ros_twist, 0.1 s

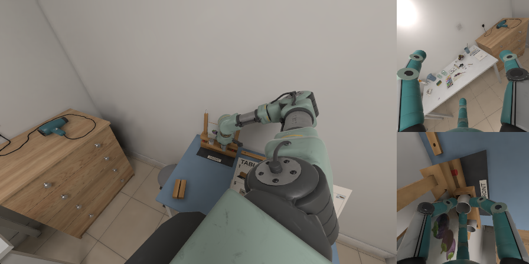R 364 -611 140, 16 -31 -94, 46 86 -21, 27, tips 0 -21 146, 19 11 146, -18 11 146. L 215 592 670, 95 9 -30, 8 -100 -4, 142, tips 0 82 147, 71 -41 147, -71 -41 147. Base. Head -48 43. Camera 79 -63 794, 49 -55 -68, -74 -67 0

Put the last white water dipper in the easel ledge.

right_twist: {linear: {x: 0.005, y: -0.006, z: -0.019}, angular: {x: 0.00, y: 0.00, z: 0.00}}
right_gripper: {position: 0.012}
right_thumb: {thumb_x: 0.000, thumb_y: 0.000, thumb_z: 0.000}
right_index: {index_x: 0.000, index_y: 0.000, index_z: 0.000}
right_middle: {middle_x: 0.000, middle_y: 0.000, middle_z: 0.000}
left_twist: {linear: {x: 0.000, y: 0.000, z: 0.000}, angular: {x: 0.00, y: 0.00, z: 0.00}}
left_gripper: {position: 0.142}
left_thumb: {thumb_x: 0.000, thumb_y: 0.000, thumb_z: 0.000}
left_index: {index_x: 0.000, index_y: 0.000, index_z: 0.000}
left_middle: {middle_x: 0.000, middle_y: 0.000, middle_z: 0.000}
cmd_vel: {linear: {x: 0.000, y: 0.000}, angular: {z: 0.00}}
head: {pan: 0.00, tilt: 0.00}
